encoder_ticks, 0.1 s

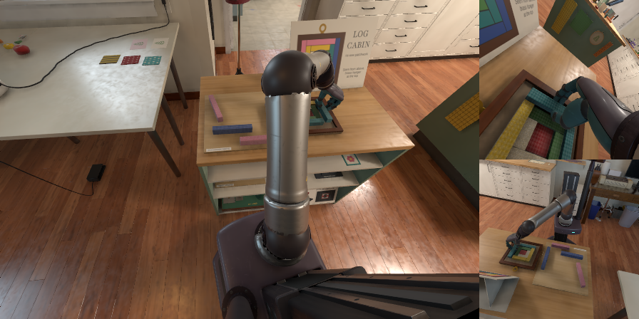R joints 11 40 -36 75 -13 54 71, 501 -402 50, 0 0 -100, -19 -98 0, 19, tips 15 29 124, 24 63 126, 7 64 124, -10 42 56, -22 42 51. Torso joints 406. Base. Camera 10 133 560, 53 -15 -83, -28 -96 0
2173,2506,1641,2906,1898,2660,2858,19,15,29,124,24,63,126,7,64,124,-10,42,56,-22,42,51,406,0,0,2048

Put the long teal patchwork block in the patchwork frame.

2169,2512,1640,2912,1898,2654,2867,4,17,41,121,22,56,124,6,60,123,-11,43,56,-21,41,52,406,0,0,2048
